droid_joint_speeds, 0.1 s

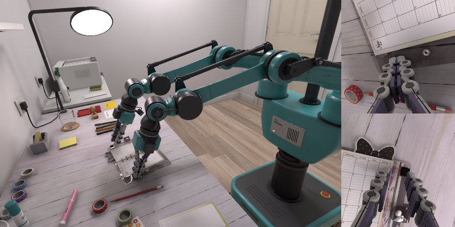R joints -1 75 101 -8 63 -7, 913 -204 48, 45 -13 -88, 12 -97 20, 25. L joints -11 75 104 0 68 101, 872 11 23, 36 -8 -93, -93 -1 -36, 0. Torso joints 51. Camera 928 556 499, -32 -84 -43, -92 39 -8

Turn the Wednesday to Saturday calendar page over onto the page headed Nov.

[-0.01, 0.10, 0.01, -0.01, 0.00, 0.01, 0.78, 0.00, 0.02, 0.00, 0.00, 0.00, 0.00, 1.00, 0.000]
